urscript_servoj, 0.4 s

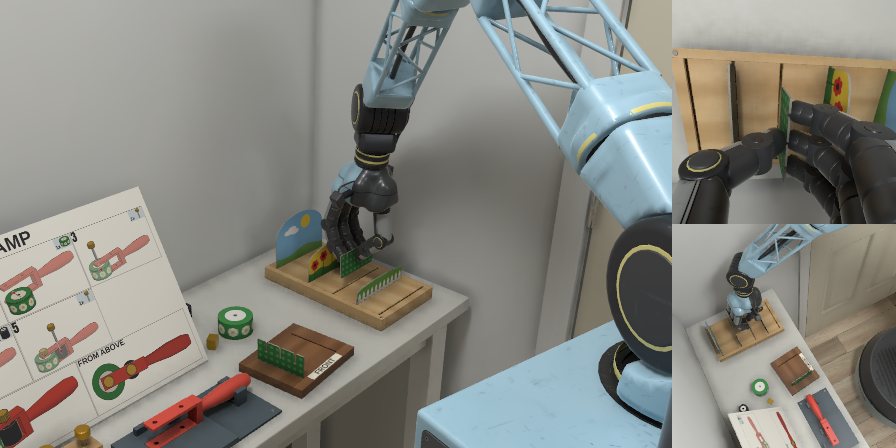R joints 14 57 -5 83 13 35 -41, 831 -219 90, 12 2 -99, 96 25 12, 0, tips 0 -9 173, 30 11 177, 0 11 177, -30 11 176. Torso joints 610. Camera -268 657 812, 72 -54 -43, -59 -81 3
servoj([0.2432, 0.9927, -0.0839, 1.4446, 0.2208, 0.6125, -0.7120])
rq_move(255)
set_thumb([0.000, -0.009, 0.173])
set_index([0.030, 0.011, 0.177])
set_middle([0.000, 0.011, 0.177])
set_ring([-0.030, 0.011, 0.176])
set_torso([0.610])

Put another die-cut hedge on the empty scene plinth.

servoj([0.2822, 0.9464, -0.0122, 1.4889, 0.1641, 0.6219, -0.8818])
set_thumb([0.000, 0.005, 0.166])
set_index([0.030, 0.004, 0.174])
set_middle([0.000, 0.002, 0.173])
set_ring([-0.030, 0.003, 0.174])
